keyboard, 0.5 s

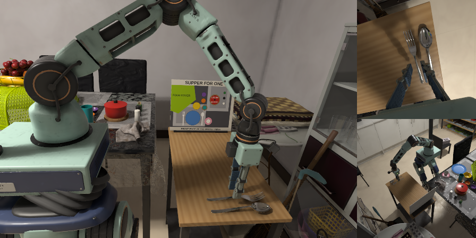R 212 460 512, -1 100 -1, 10 0 -99, 29. Base. Camera 1248, 2 41 91, 100 -6 0

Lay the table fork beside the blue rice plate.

> f22
